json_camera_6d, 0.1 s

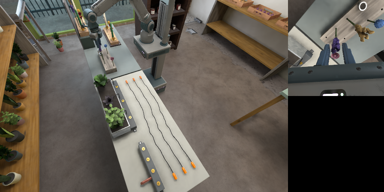R -378 -428 1011, -4 55 84, 19 -82 54, 29. Base. Camera 873, 4 -55 -83
{"arm": {"position": [-0.378, -0.428, 1.011], "rotation": [-0.982, -0.175, 0.072, 0.186, -0.818, 0.544], "gripper": 0.029}, "base": [0.000, 0.000, 0.000]}

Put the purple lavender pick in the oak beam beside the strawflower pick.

{"arm": {"position": [-0.376, -0.449, 0.984], "rotation": [-0.982, -0.175, 0.072, 0.185, -0.818, 0.545], "gripper": 0.028}, "base": [0.000, 0.000, 0.000]}
